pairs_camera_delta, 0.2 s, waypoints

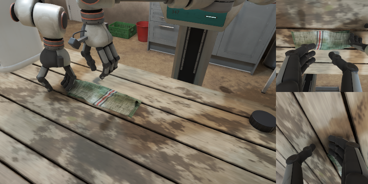R -295 -23 629, -17 84 52, 75 -23 62, 36, tips 0 -27 145, 23 26 146, 0 26 146, -23 26 147. L -123 -75 552, -2 78 62, -87 -32 38, 36, tips 0 28 145, 23 -26 147, 0 -26 147, -23 -26 146. Base. Camera 402, 2 -78 -62

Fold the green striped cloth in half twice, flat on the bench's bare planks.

R: position x=-1 y=-2 z=+0 rotation rx=+0.1 ry=-0.1 rz=+0.3 thumb thumb_x=+0 thumb_y=-1 thumb_z=+1 index index_x=+0 index_y=+0 index_z=+0 middle middle_x=+0 middle_y=+0 middle_z=+0 ring ring_x=+0 ring_y=+3 ring_z=+1 | L: position x=+0 y=+1 z=+0 grip=+1 thumb thumb_x=+0 thumb_y=+0 thumb_z=+0 index index_x=+0 index_y=+0 index_z=+0 middle middle_x=+0 middle_y=+0 middle_z=-1 ring ring_x=+0 ring_y=+0 ring_z=+0 | base forward=+0 left=+0 turn_left=+0.0
